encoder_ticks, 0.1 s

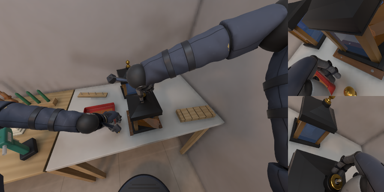R joints 126 9 -116 112 79 -74 109, 487 5 235, 2 -6 -100, 99 -14 3, 47, tips 15 16 124, 24 78 126, 6 78 125, -10 41 65, -21 39 59. L joints 97 55 -123 138 31 -62 88, 410 161 78, 0 0 -100, -97 26 0, 40, tips 15 -20 124, 24 -74 126, 6 -74 125, -10 -40 66, -22 -39 59. Torso joints 696. Base. Head 0 45. Camera 132 0 591, 71 0 -70, 0 -100 0
3481,2156,727,3317,2952,1209,3292,47,15,16,124,24,78,126,6,78,125,-10,41,65,-21,39,59,3150,2678,646,3623,2402,1346,3045,40,15,-20,124,24,-74,126,6,-74,125,-10,-40,66,-22,-39,59,696,0,0,2048,2049,2558

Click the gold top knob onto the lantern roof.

3489,2162,735,3315,2964,1204,3279,47,15,16,124,24,78,126,6,78,125,-10,41,65,-21,39,59,3135,2675,644,3617,2385,1348,3050,40,15,-19,124,24,-74,126,6,-74,125,-10,-40,66,-22,-39,59,696,0,0,2048,2049,2558
